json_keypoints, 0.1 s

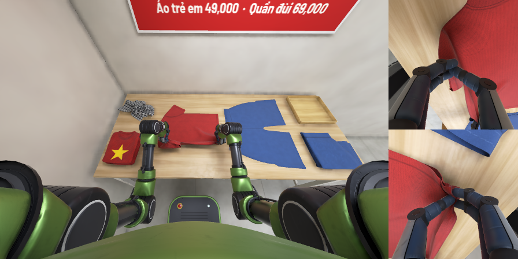R 517 -168 865, -7 1 -100, -90 -43 6, 0, tips 0 -5 141, 12 7 144, -12 6 144. L 499 181 924, -3 0 -100, 93 -37 -2, 0, tips 0 2 140, 12 0 143, -12 -5 144. Base. Head 0 57. Camera 103 0 1660, 54 0 -84, 0 -100 0
{"right": {"points": [524.6, -168.3, 984.6, 525.6, -163.3, 864.3, 507.6, -171.9, 865.5], "thumb": [0.0, -5.4, 140.8], "index": [11.5, 6.7, 143.7], "middle": [-11.5, 6.1, 143.5]}, "left": {"points": [502.7, 181.3, 1044.4, 508.7, 177.4, 924.2, 490.1, 184.8, 924.7], "thumb": [0.0, 1.7, 140.3], "index": [11.5, -0.5, 142.9], "middle": [-11.5, -5.2, 144.1]}, "base": [0.0, 0.0, 0.000], "head": [0.000, 1.001]}

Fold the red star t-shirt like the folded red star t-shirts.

{"right": {"points": [542.4, -171.3, 985.2, 536.0, -166.3, 865.1, 518.1, -174.9, 867.3], "thumb": [0.0, 14.3, 128.9], "index": [11.5, -10.6, 135.1], "middle": [-11.5, -9.9, 135.4]}, "left": {"points": [538.9, 181.3, 1051.6, 542.6, 177.4, 931.3, 524.1, 184.8, 932.1], "thumb": [0.0, -16.8, 128.9], "index": [11.5, 14.3, 134.7], "middle": [-11.5, 13.7, 134.0]}, "base": [0.0, 0.1, 0.000]}
